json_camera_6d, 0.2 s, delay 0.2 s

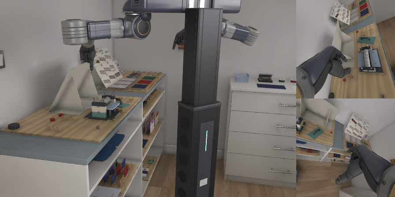R 206 -310 1873, -1 96 26, -80 -17 58, 72, tips 15 -12 123, 15 106 124, 6 44 74, -10 40 66, -21 39 60. L -294 -163 1575, -1 96 27, 23 26 -94, 12, tips 15 -28 124, 15 -66 125, 6 -44 74, -10 -40 66, -22 -39 59. Base. Camera 569, 1 -96 -27
{"right": {"position": [0.206, -0.310, 1.873], "rotation": [-0.602, 0.206, -0.772, -0.799, -0.165, 0.578], "gripper": 0.072, "thumb": [0.015, -0.012, 0.123], "index": [0.015, 0.106, 0.124], "middle": [0.006, 0.044, 0.074], "ring": [-0.010, 0.040, 0.066], "little": [-0.021, 0.039, 0.060]}, "left": {"position": [-0.294, -0.163, 1.575], "rotation": [0.974, -0.048, 0.221, 0.225, 0.262, -0.938], "gripper": 0.012, "thumb": [0.015, -0.028, 0.124], "index": [0.015, -0.066, 0.125], "middle": [0.006, -0.044, 0.074], "ring": [-0.010, -0.040, 0.066], "little": [-0.022, -0.039, 0.059]}, "base": [0.000, 0.000, 0.000]}

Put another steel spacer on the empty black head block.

{"right": {"position": [0.207, -0.310, 1.873], "rotation": [-0.602, 0.206, -0.772, -0.799, -0.165, 0.578], "gripper": 0.072, "thumb": [0.015, -0.012, 0.123], "index": [0.015, 0.106, 0.124], "middle": [0.006, 0.044, 0.075], "ring": [-0.010, 0.040, 0.066], "little": [-0.021, 0.039, 0.060]}, "left": {"position": [-0.294, -0.163, 1.575], "rotation": [0.974, -0.048, 0.221, 0.225, 0.263, -0.938], "gripper": 0.012, "thumb": [0.015, -0.028, 0.124], "index": [0.015, -0.066, 0.125], "middle": [0.006, -0.044, 0.074], "ring": [-0.010, -0.041, 0.065], "little": [-0.021, -0.039, 0.059]}, "base": [0.001, -0.029, 0.140]}
